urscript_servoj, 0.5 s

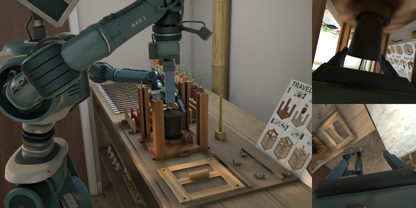R joints 126 56 -97 96 113 -110 43, 423 -299 395, -1 -1 -100, 0 -100 1, 110. L joints 16 63 -27 111 112 -47 121, 437 187 147, 30 -83 -46, 94 34 0, 92. Torso joints 470. Base. Camera 408 -1089 638, -2 94 -33, 100 1 -4
servoj([2.1959, 0.9750, -1.7007, 1.6739, 1.9690, -1.9244, 0.7450]) # right
rq_move(0) # right
servoj([0.2741, 1.0943, -0.4693, 1.9431, 1.9468, -0.8265, 2.1123]) # left
rq_move(43) # left
set_torso([0.470])
set_base([0.000, 0.000, 0.0000])

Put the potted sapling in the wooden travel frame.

servoj([2.1964, 0.9763, -1.7004, 1.6758, 1.9692, -1.9244, 0.7457]) # right
servoj([0.2509, 1.0562, -0.4847, 1.8970, 1.9427, -0.8284, 2.0461]) # left
rq_move(49) # left
